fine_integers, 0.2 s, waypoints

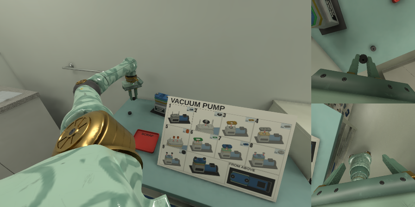R 448 -157 1024, 0 0 -100, 0 -100 0, 110. L 243 748 963, 0 0 -100, -99 -17 0, 22. Base. Head 67 33. Camera 118 82 1351, 33 77 -55, 92 -39 0
44770,-15737,102436,-31411,-4,17,11000,24340,74847,96306,-23969,20247,-2,2244,0,0,0,11693,5798

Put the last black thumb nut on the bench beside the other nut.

44808,-15744,102361,-31418,-4,16,11000,18287,78503,89306,-22696,21612,44,1777,21,-13,-4,11622,5802
